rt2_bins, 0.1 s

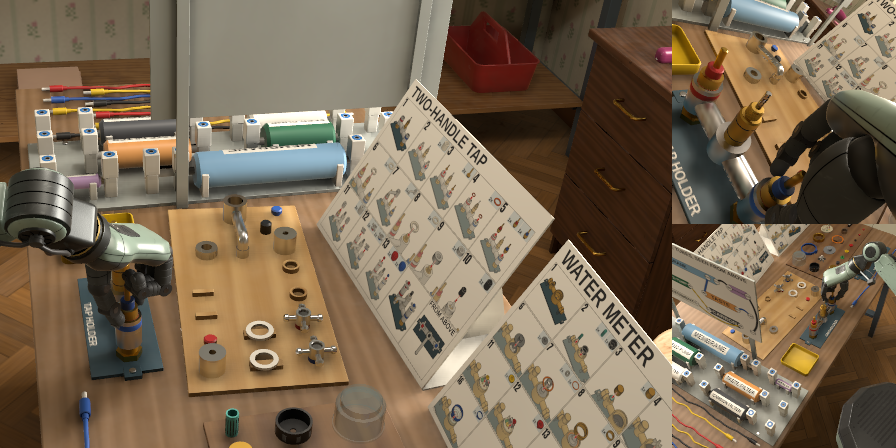R 476 67 94, 3 4 -100, 70 71 5, 15, tips 14 32 149, 28 77 150, 8 54 84, -13 50 74. Base. Camera 620 -978 929, 10 83 -55, 99 -6 9

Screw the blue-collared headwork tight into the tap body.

0 128 128 128 128 128 128 251 128 130 128 128 127 128 128 128 128 128 128 128 128 128 128
